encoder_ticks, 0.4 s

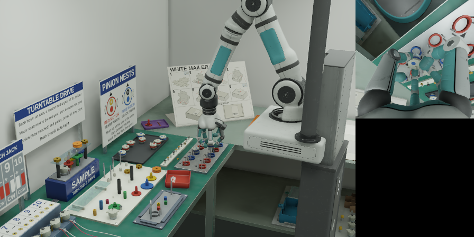R joints -3 19 140 -13 24 9, 383 -7 66, -4 -9 -99, 100 9 -5, 29, tips 0 -20 147, 26 -8 109, 14 19 145, -13 19 147, -26 -8 109. Torso joints 671. Camera -348 1736 885, 43 -83 -35, -89 -46 0
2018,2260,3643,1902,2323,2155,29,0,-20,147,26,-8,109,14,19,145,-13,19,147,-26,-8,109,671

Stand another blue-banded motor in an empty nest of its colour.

2017,2271,3643,1895,2313,2165,14,0,-13,143,26,-8,109,11,15,143,-11,14,145,-26,-8,109,671
